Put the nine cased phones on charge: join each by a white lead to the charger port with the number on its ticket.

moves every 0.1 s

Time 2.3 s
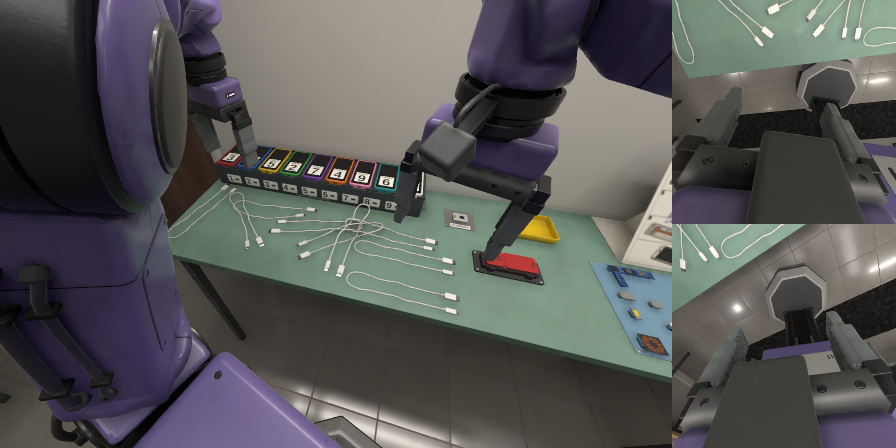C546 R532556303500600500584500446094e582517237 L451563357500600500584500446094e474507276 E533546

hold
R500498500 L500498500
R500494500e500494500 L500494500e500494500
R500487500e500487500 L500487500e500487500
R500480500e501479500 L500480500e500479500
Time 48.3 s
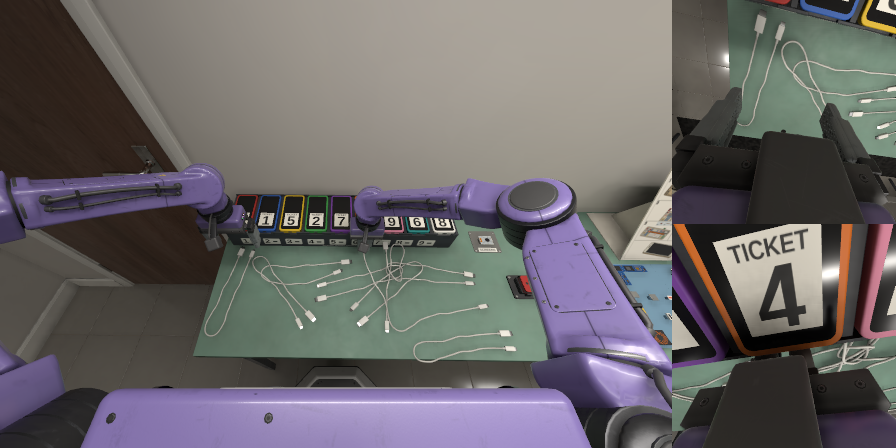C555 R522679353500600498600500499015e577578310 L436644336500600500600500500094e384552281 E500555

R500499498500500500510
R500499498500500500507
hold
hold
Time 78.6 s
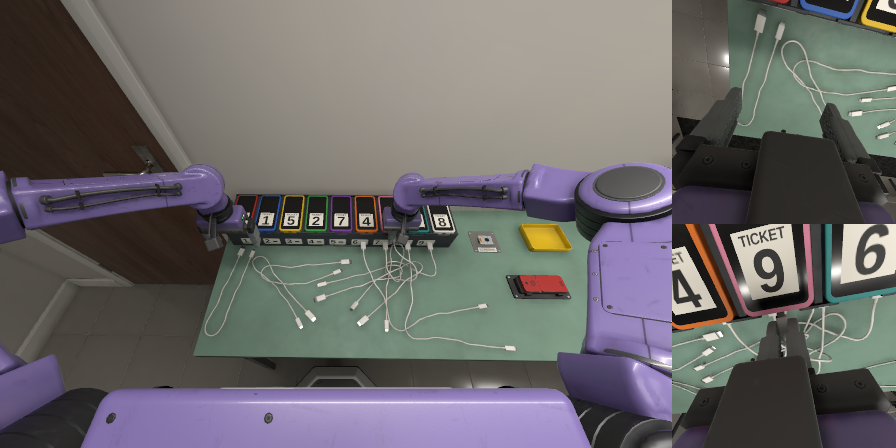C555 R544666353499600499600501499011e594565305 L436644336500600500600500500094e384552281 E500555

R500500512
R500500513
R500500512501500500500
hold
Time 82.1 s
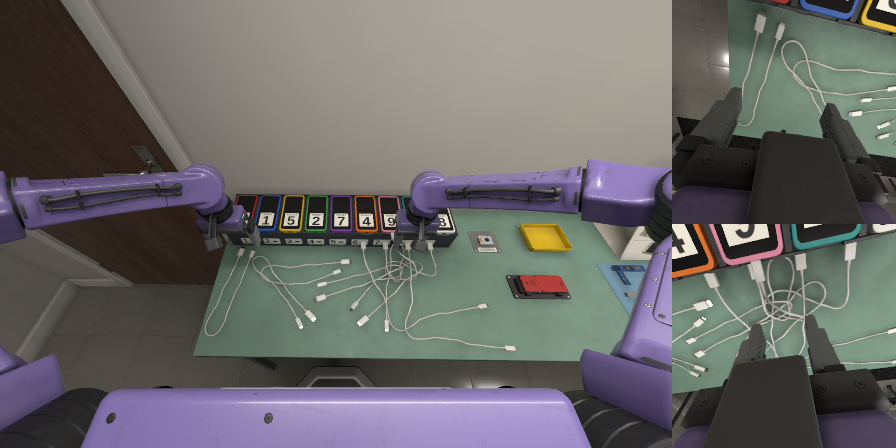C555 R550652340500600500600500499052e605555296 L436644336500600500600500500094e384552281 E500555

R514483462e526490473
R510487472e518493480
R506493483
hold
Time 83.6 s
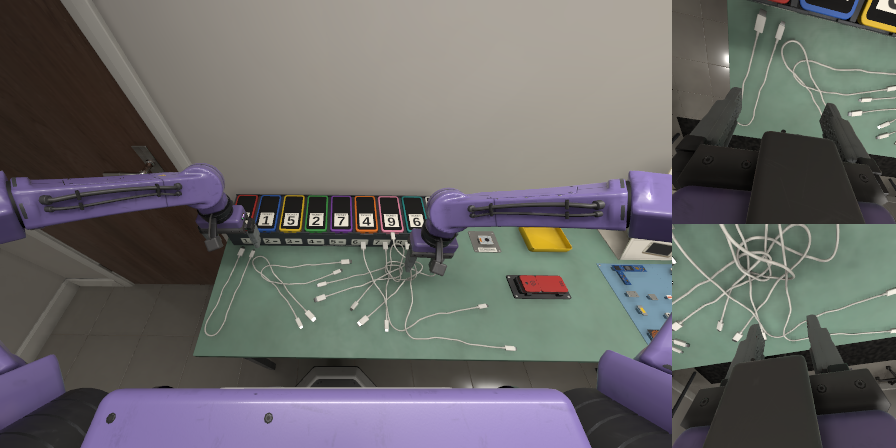C555 R555653321498599488600502496052e612549288 L436644336500600500600500500094e384552281 E500555

R518519447480515503500e490480499
R524516446480520503500e489476497
R529512448481525502500e488473495
R535508453484530500500e486471493
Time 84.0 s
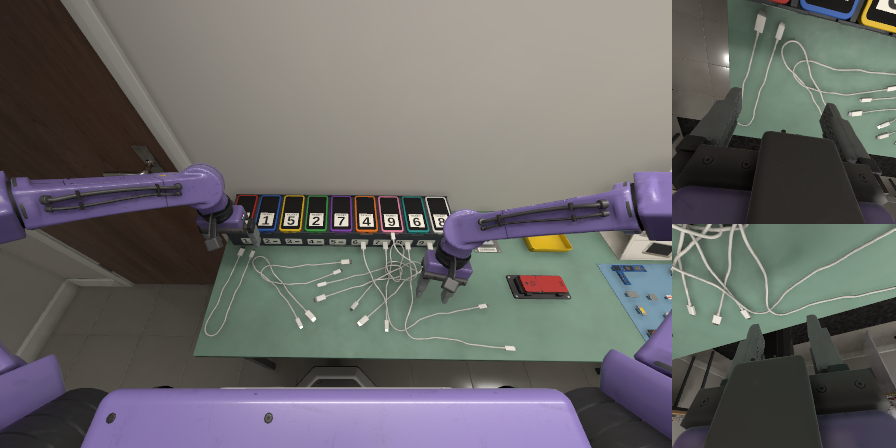C555 R562658304490594468597502477052e609542287 L436644336500600500600500500094e384552281 E500555

R541505461488535498500e486470491
R548502469493540495500e485468488
R555498477498543492500e485468485
R562495484502545489500e485468483
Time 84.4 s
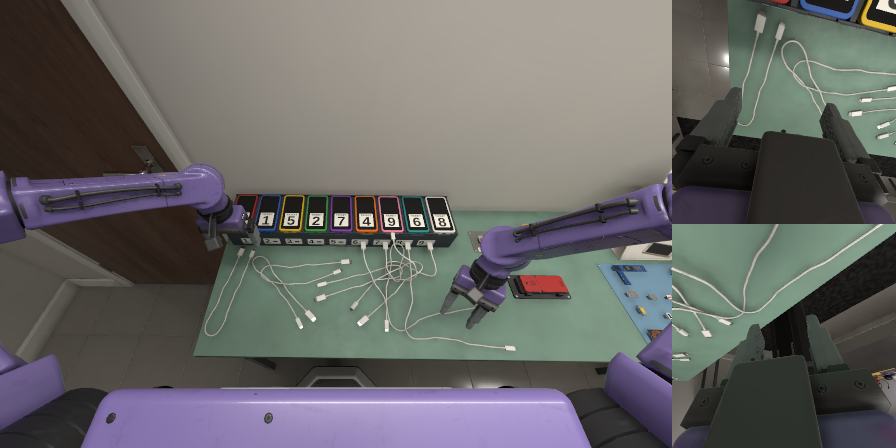C555 R576659293479591465579495439052e604532283 L436644336500600500600500500094e384552281 E500555

R568491489506545486500e485469481
R572488492508543484500e485471481
R573485492510541482500e485473481
R571483491510537482500e486476481
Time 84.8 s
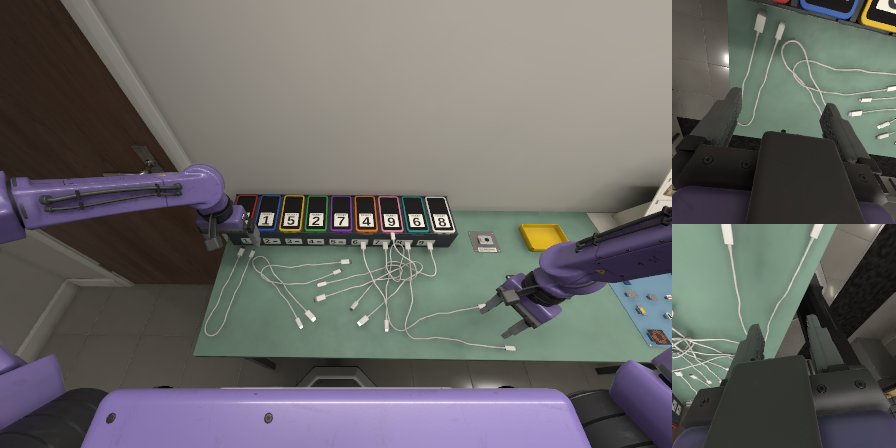C555 R598656290480596482540492409052e600523277 L436644336500600500600500500094e384552281 E500555

R566481489510534482500e487479482
R559481488508529484500e489483484
R548483488506523486500e490487487
R535487490505517490500e492491491
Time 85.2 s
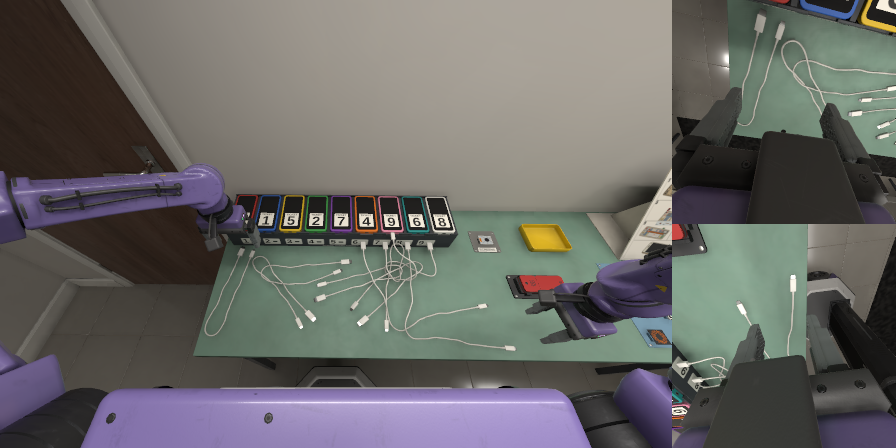C555 R618650287494600497505497400052e597517271 L436644336500600500600500500094e384552281 E500555

R521492493503510493500e495495495
R511496496e497497498
hold
hold
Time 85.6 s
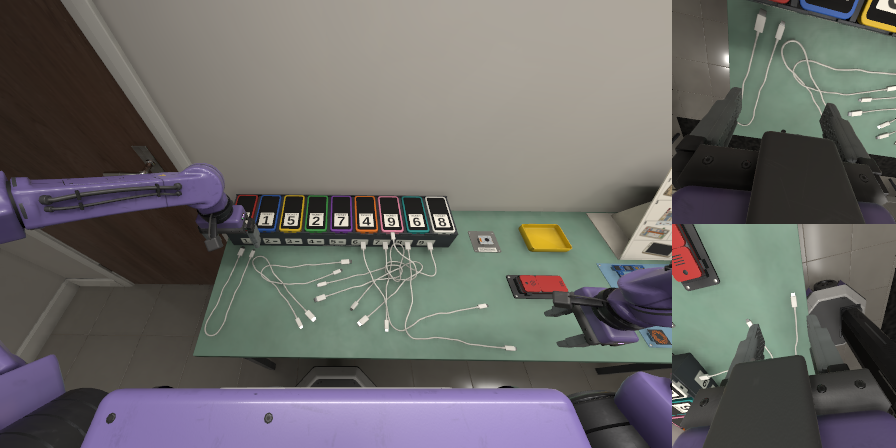C555 R623648285500600500497500400052e596515269 L436644336500600500600500500094e384552281 E500555

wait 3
R499500500
R499500501
hold
hold
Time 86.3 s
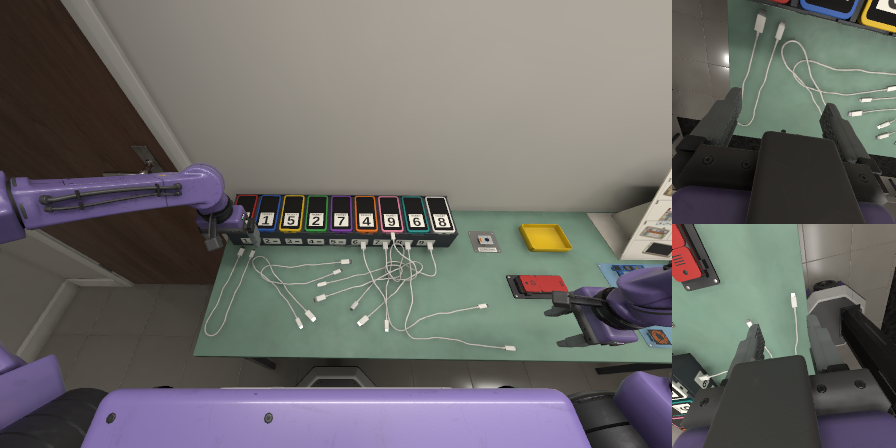C555 R623648285500600500497500400052e596515270 L436644336500600500600500500094e384552281 E500555

hold
R497507498
R494516497
R490530494
R487541493
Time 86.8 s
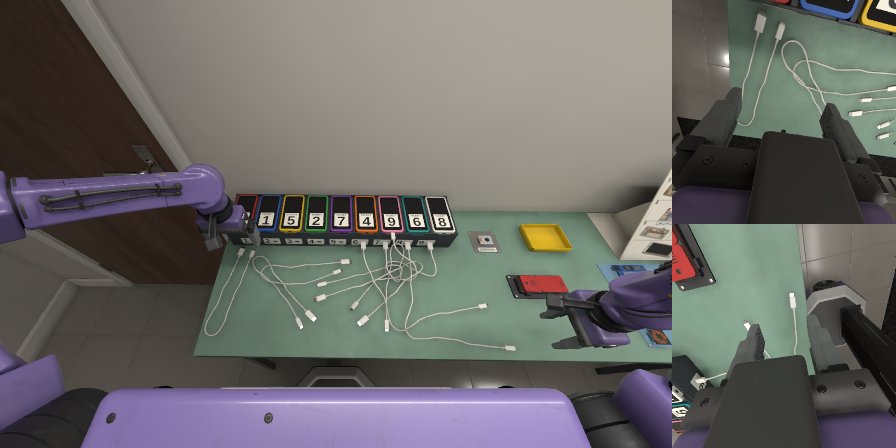C555 R622652285500600500497500400052e598518271 L436644336500600500600500500094e384552281 E500555

R485548491
R484548491
R486541492
R489531494
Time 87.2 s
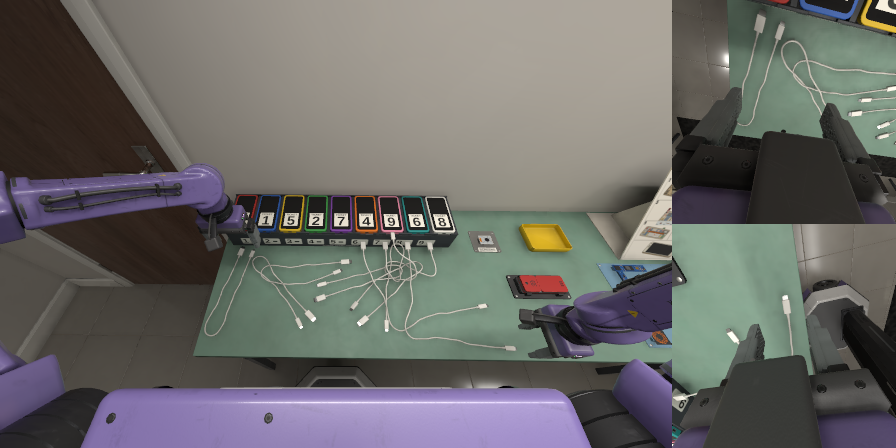C555 R617667282500600500497500400052e608529276 L436644336500600500600500500094e384552281 E500555

R494518496
hold
hold
hold
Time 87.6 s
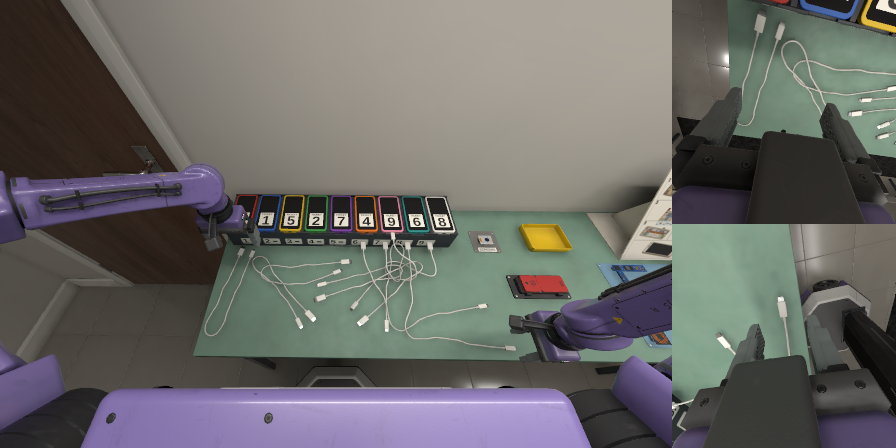C555 R615672281500600500497500400052e611533277 L436644336500600500600500500094e384552281 E500555

R499500500
hold
R499505501500501500469
R498513501
R497522501500502500500
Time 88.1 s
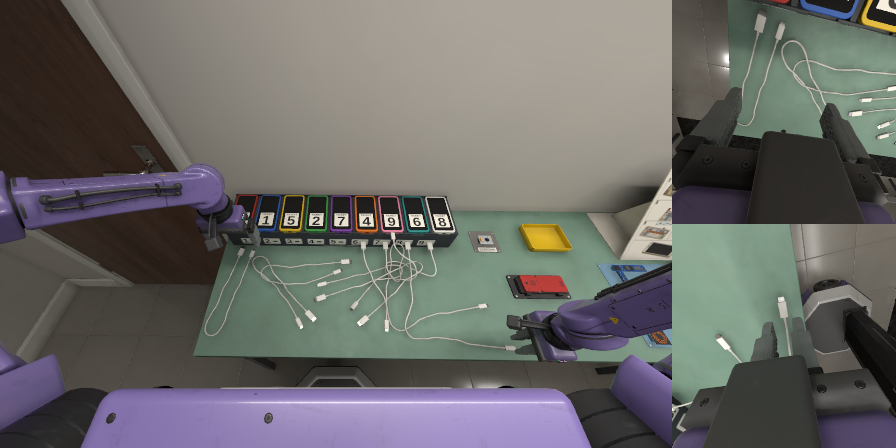C555 R615674281500600500496500400021e611534278 L436644336500600500600500500094e384552281 E500555

R497529501
R498531501500502500500
R498528500
R499521500
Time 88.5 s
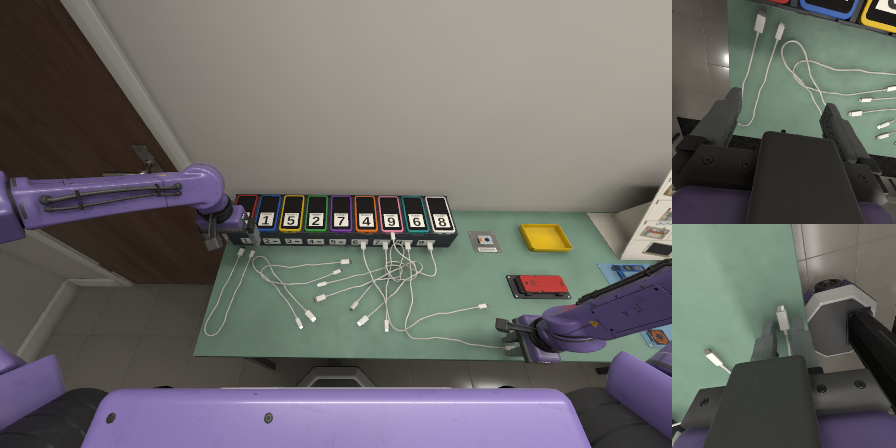C555 R614684281500600500494500400021e615544280 L436644336500600500600500500094e384552281 E500555

hold
R500505500
hold
hold
hold
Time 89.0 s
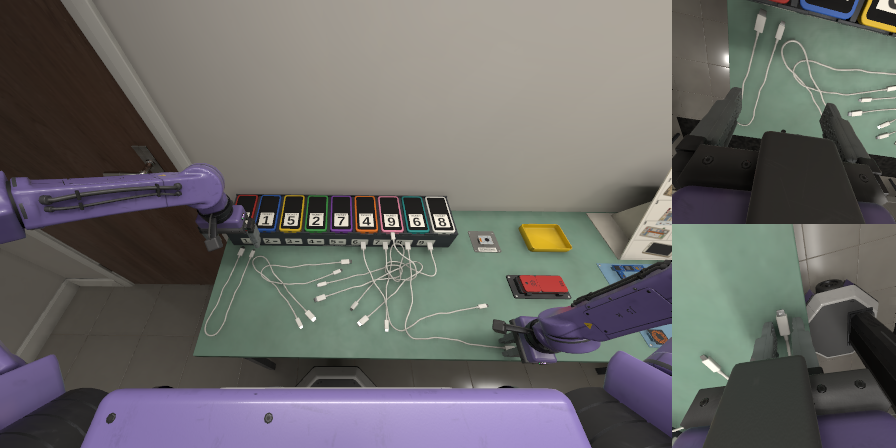C555 R614686281500600500494500400021e617547281 L436644336500600500600500500094e384552281 E500555

R500500500500500500479
hold
hold
hold
R500496500
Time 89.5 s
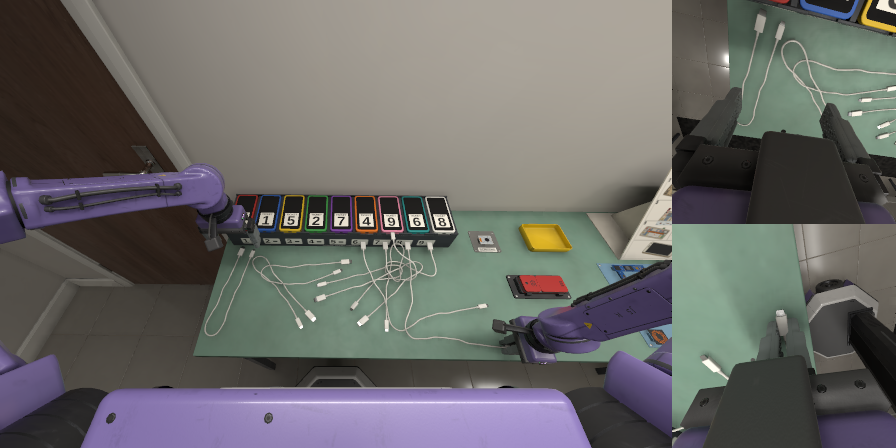C555 R614686281500600500494500400011e617547281 L436644336500600500600500500094e384552281 E500555

R500491500
R500483500
R500475500
R500473499
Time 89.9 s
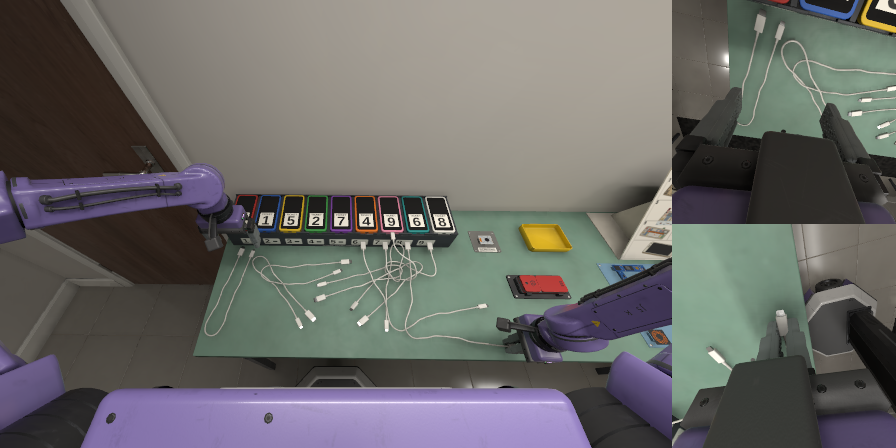C555 R614680281500600500494500400011e615542280 L436644336500600500600500500094e384552281 E500555

R500475499
R500482500
R500490500
hold
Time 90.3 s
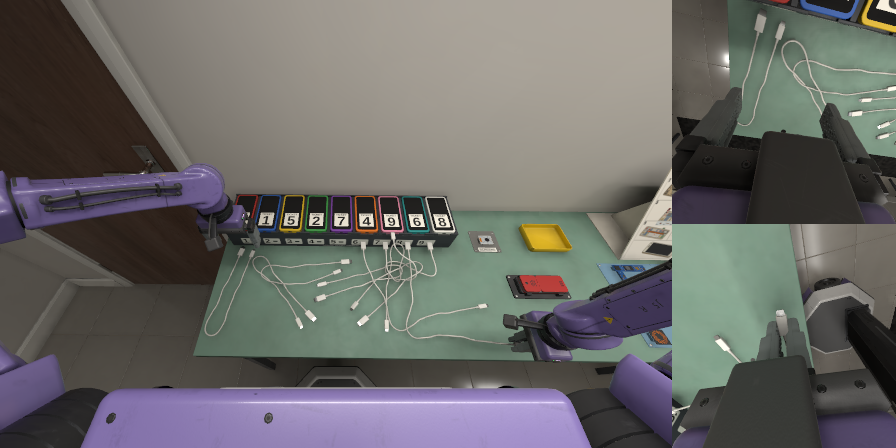C555 R614675281500600500494500400011e612536278 L436644336500600500600500500094e384552281 E500555

hold
hold
R498491504500497500500
R495482510500493500500
R490475522500484500500
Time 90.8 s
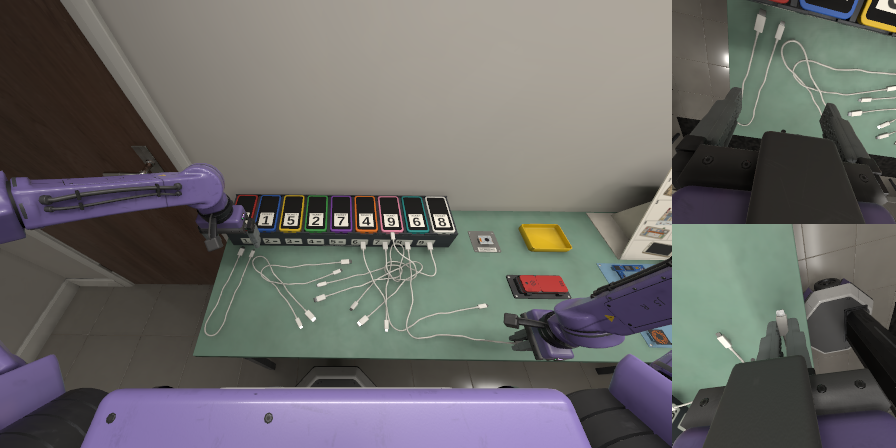C555 R614672282500600500496500400011e610534279 L436644336500600500600500500094e384552281 E500555

R485475533500477500500
R481482543500470500500
R479490547500467500500
R478497549500466500500
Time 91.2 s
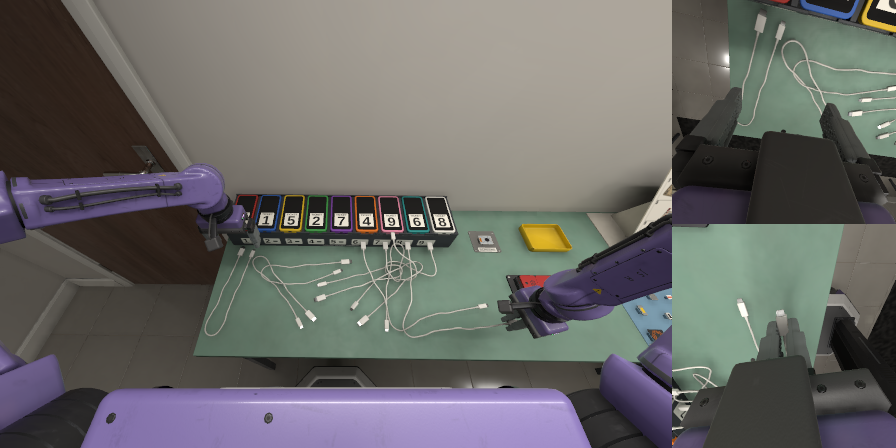C555 R609666294501600500525500403011e599528285 L436644336500600500600500500094e384552281 E500555

R478500549500465501500
R478500550500465501500
R477500550500465500500
R477500550500466500500
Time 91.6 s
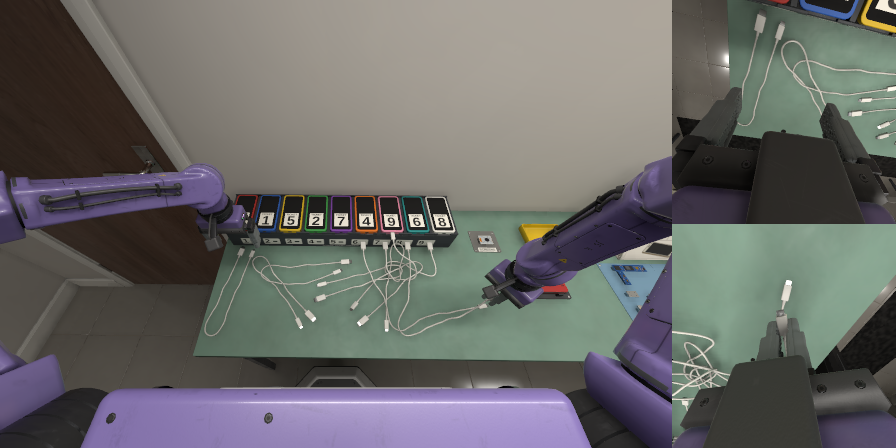C555 R601666310500600500560500420011e590530292 L436644336500600500600500500094e384552281 E500555

R477500549501466500500
R478500549501466500500
R478500549501465500500
R478500550501465500500
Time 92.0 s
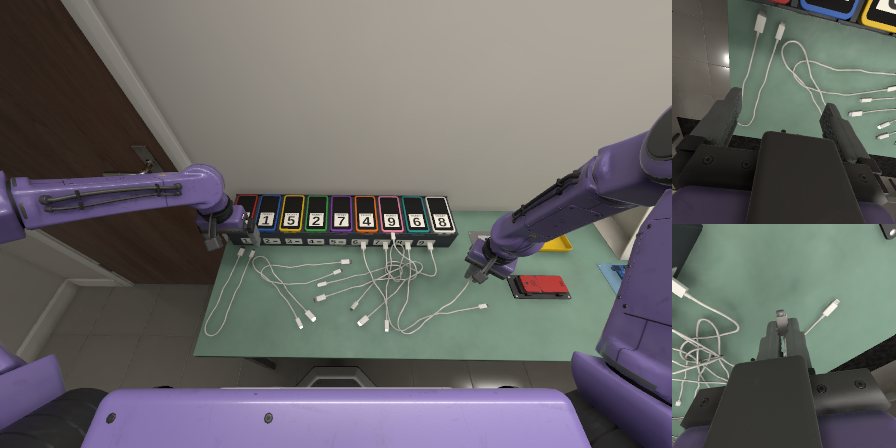C555 R594666325501600500585500448011e584533296 L436644336500600500600500500094e384552281 E500555

R478500550500465500500
R478500550500466500500
R479500549500467500500
R484500543501474500500
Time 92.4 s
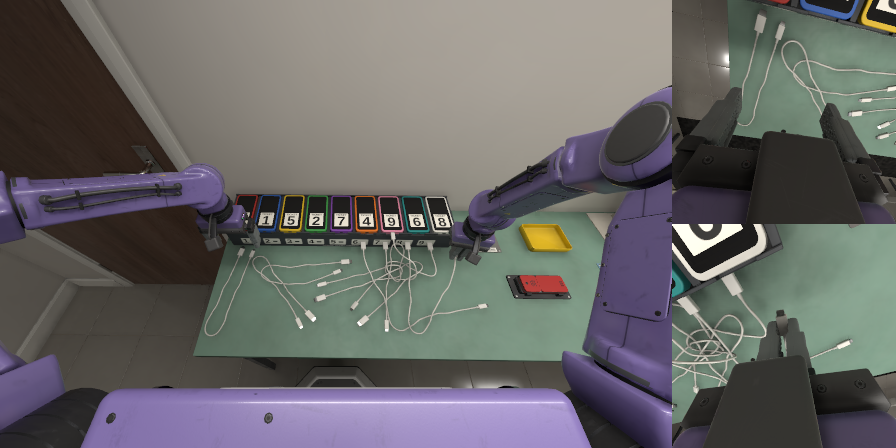C555 R587666341501600500599499484011e581538301 L436644336500600500600500500094e384552281 E500555

R489500535501483501500
R495500522501491501500
hold
R500500504500499500500
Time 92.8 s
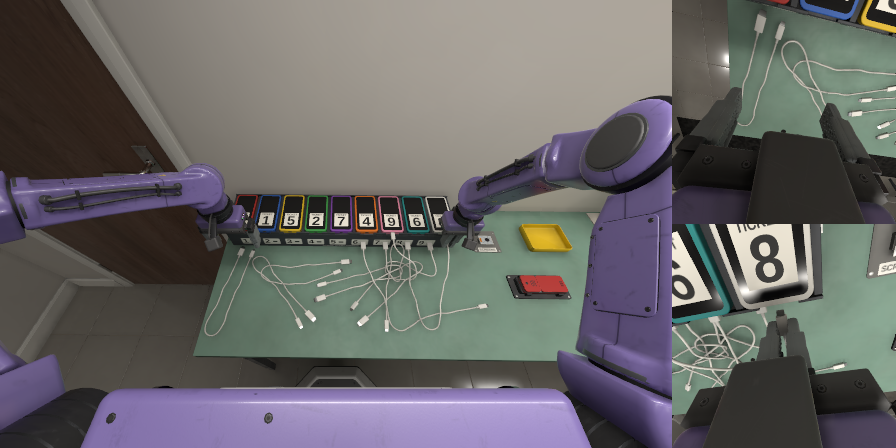C555 R584666350500600501600500499011e581542303 L436644336500600500600500500094e384552281 E500555

R500499501
hold
hold
R500500501
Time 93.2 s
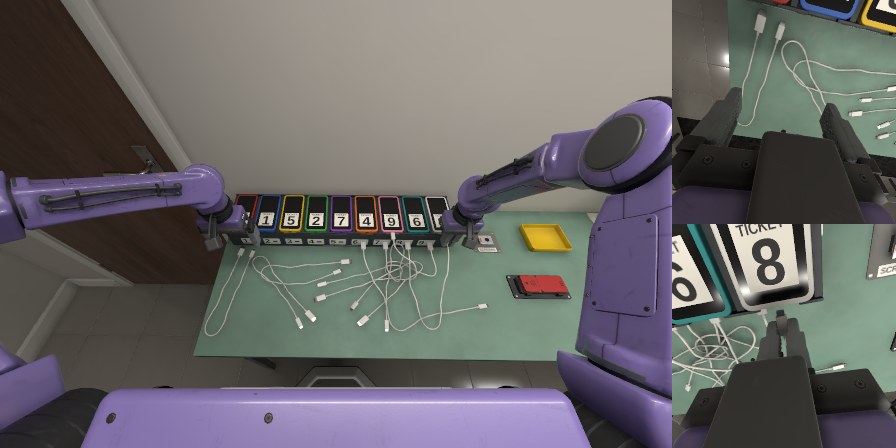C555 R584666351500600500600500499011e581542303 L436644336500600500600500500094e384552281 E500555

R500500503
R500500505
R500499507
R500499509
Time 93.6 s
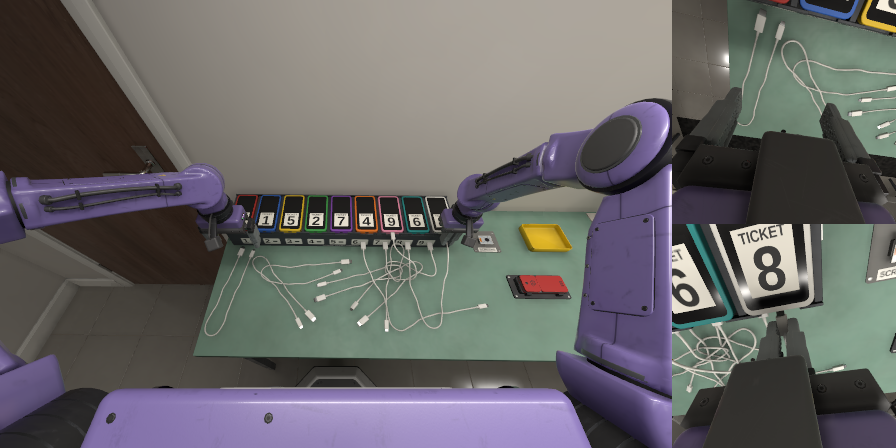C555 R584666352500600500600500499011e581543303 L436644336500600500600500500094e384552281 E500555

R500500510
R500500511
R500500513
hold
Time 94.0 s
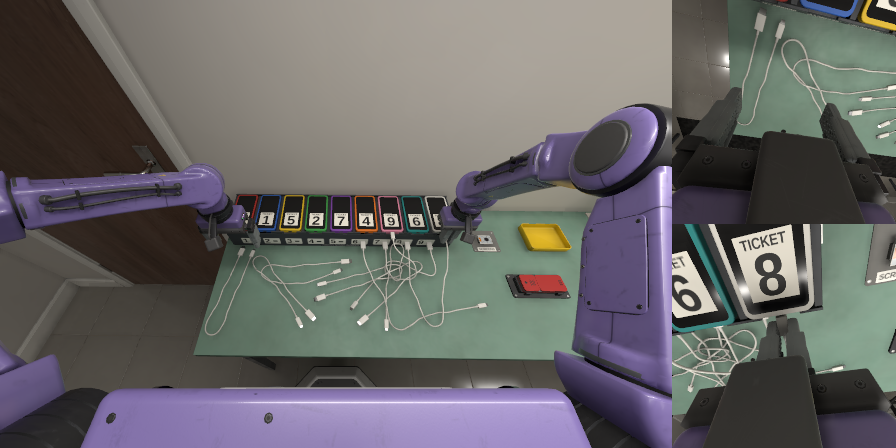C555 R584666354500600499600500499011e581544305 L436644337500600500600500500094e384553282 E500555

hold
hold
hold
R500500504
R500500501
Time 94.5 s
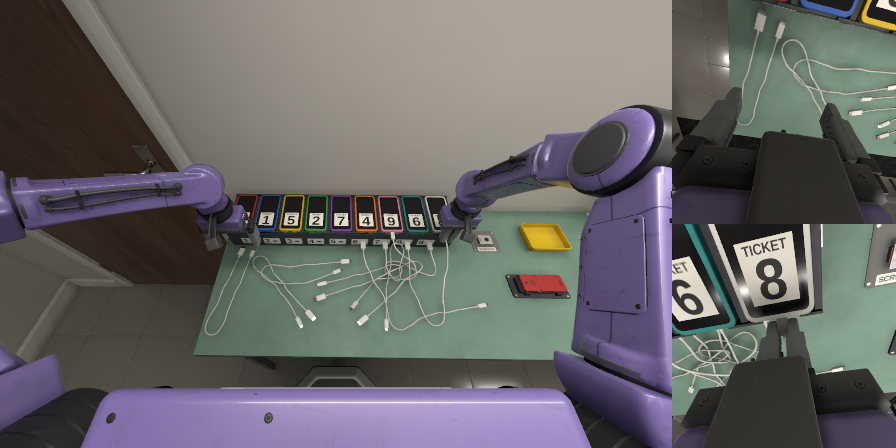C555 R584666355500600499600500499011e580545305 L436644336500600500600500500094e384552282 E500555

R500500499
R500500497
hold
hold
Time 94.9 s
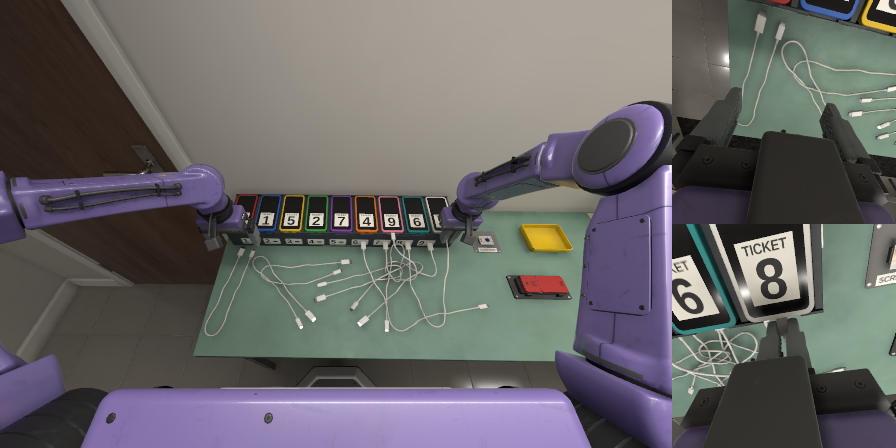C555 R584666353500600501600500499011e581543303 L436644336500600500600500500094e384552281 E500555

hold
hold
R500499498499500500510 L509503500500505500497
R500498498499500500507 L519506501500511500492
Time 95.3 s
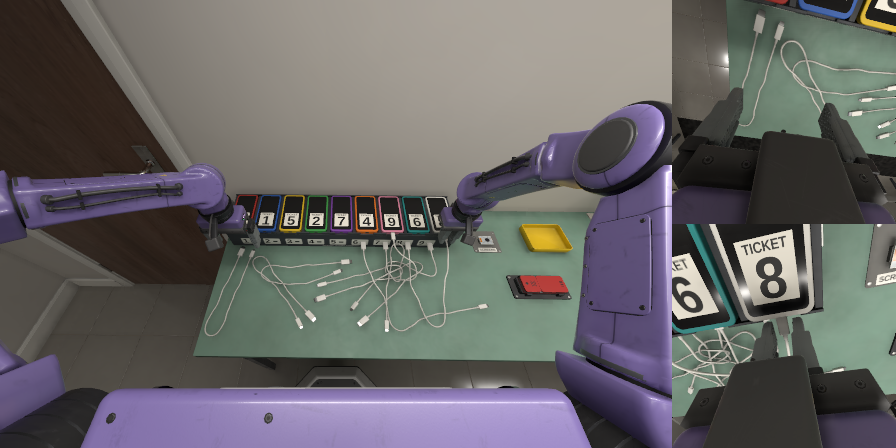C555 R584666353500600500600500499021e581543304 L437645336500600500600500498086e385552281 E500555

R500492499 L534511502500520500500
R500486499 L544514504501527500495
R500477493 L552516505501531500500e531509533
R500470484 L555518505501533500494
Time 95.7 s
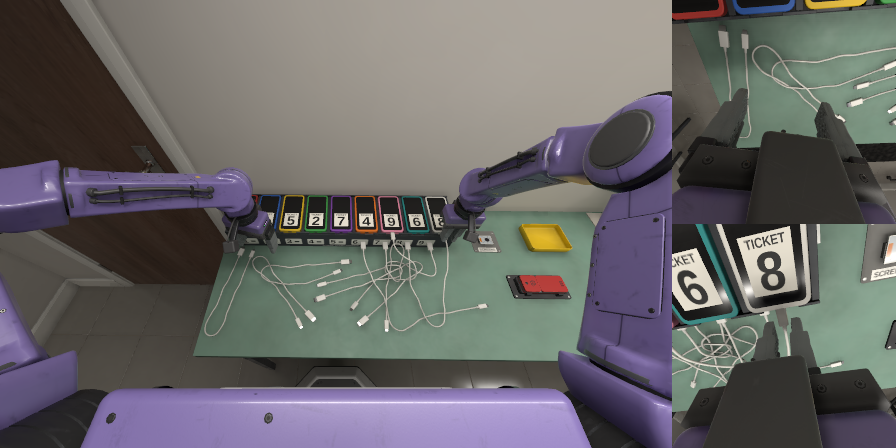C555 R584661352500600500600500499018e580540302 L450649338499600500595500470075e392553290 E500555

R499469473 L556518504500534500500
R499471467 L557518504500535499495
R499477469 L558518504500535499500e541519529
R500484475 L558518505501535499495e541522526
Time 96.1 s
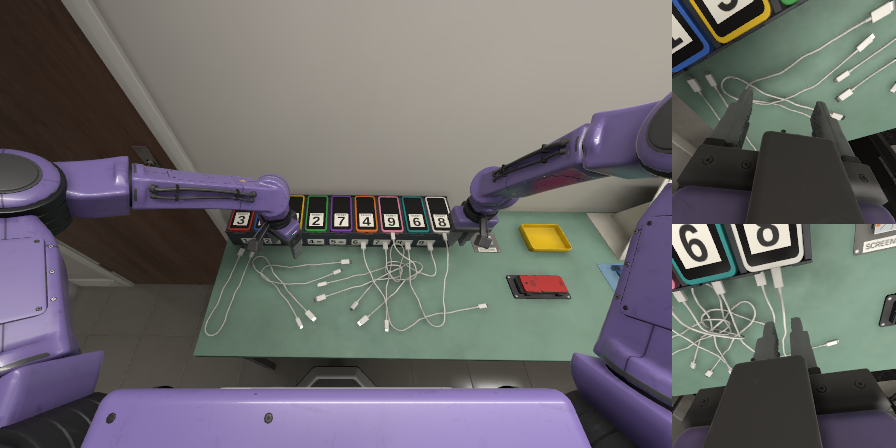C555 R584652343500600500600500499018e581530296 L468655339499600499577500437065e405558301 E500555

R500491485 L558519505501534499500e542523523
L558519506501534499494e543524520
L557519506500534499500e547524518
L557518505500534500495e548527515
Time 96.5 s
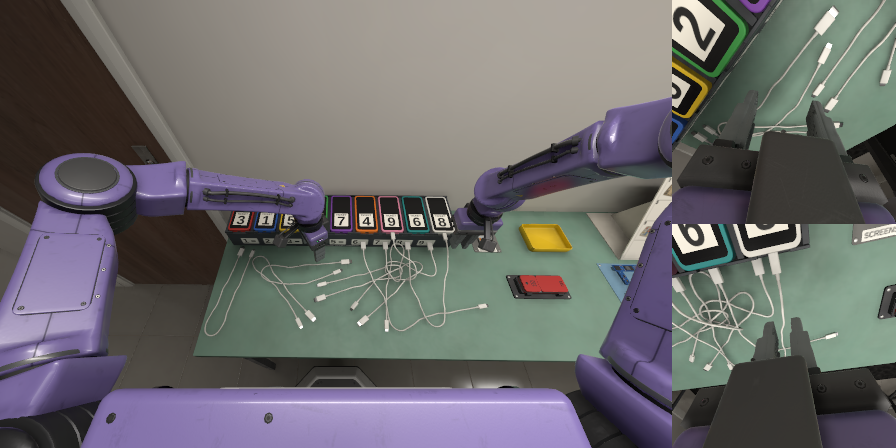C555 R584651340500600500600500499018e581527293 L487661341500600499549499413054e419565308 E500555

L556518505501534500500
L554517504501533499500
L546514504501528499500
L536511504501522499500
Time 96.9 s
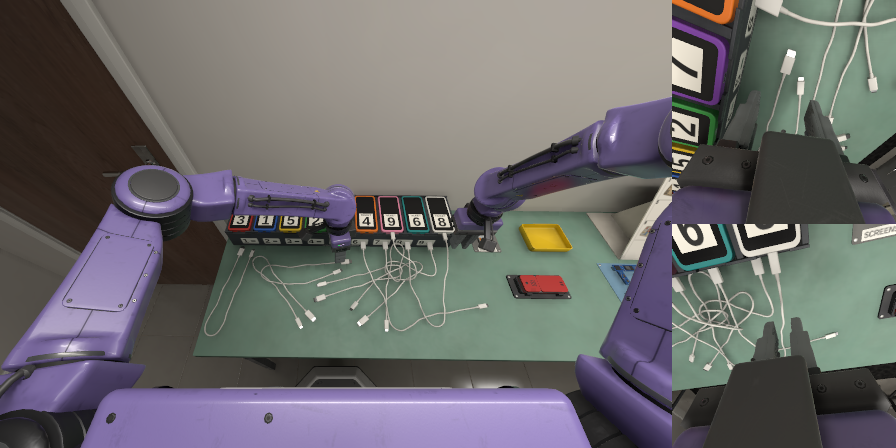C555 R584651340500600500600500499018e580527293 L503666342500600499516499401054e434573311 E500555

L521507503
L510504502501507500497
L503501501
hold
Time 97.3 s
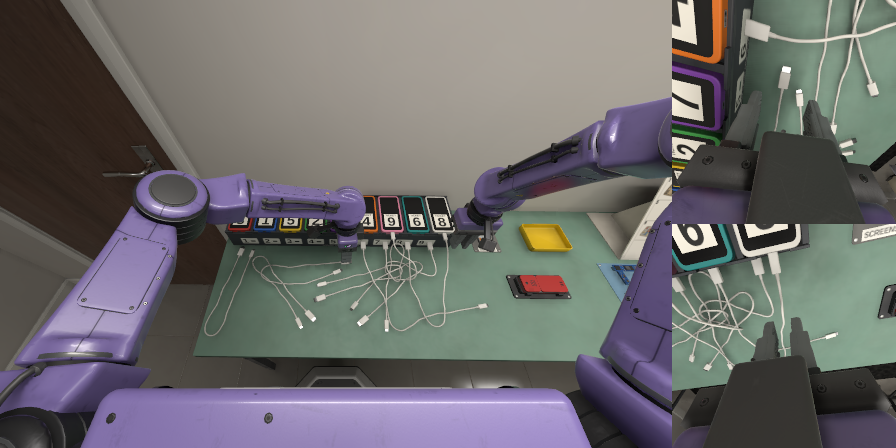C555 R584651340500600500600500499018e581527293 L507668343500600500508500400051e439575311 E500555

hold
hold
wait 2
L499506500500500499472
L498514500e500513500
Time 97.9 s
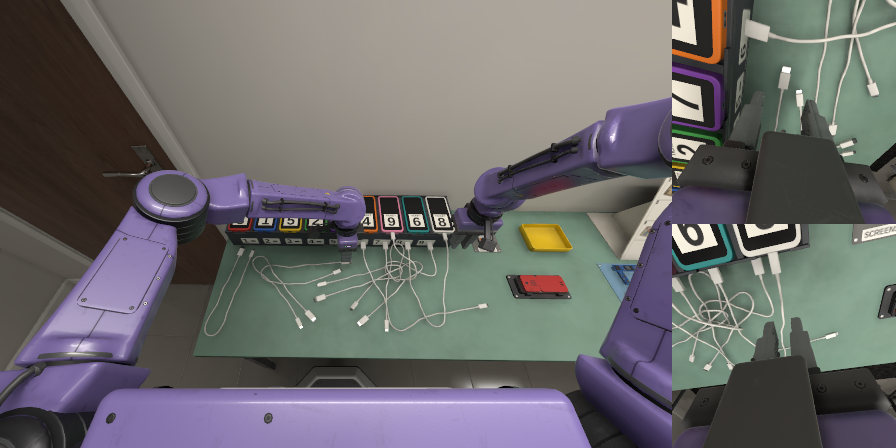C555 R584651340500600500600500499018e581527293 L507668343500600500507500400031e439575311 E500555

L497525501e502518499
L497532501e504523498
L497534501e507522498
L498532500e505521497
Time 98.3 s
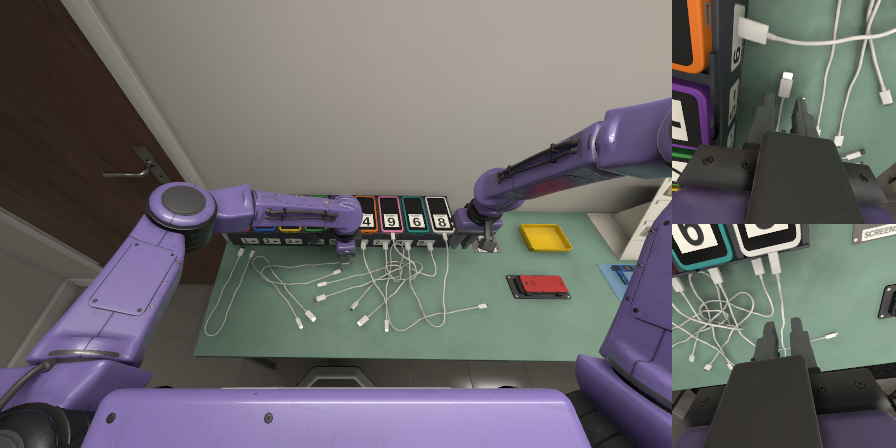C555 R584651340500600500600500499018e581527293 L506677343500600500507500400023e440582311 E500555

L499527500
L499522500
L500514500
hold
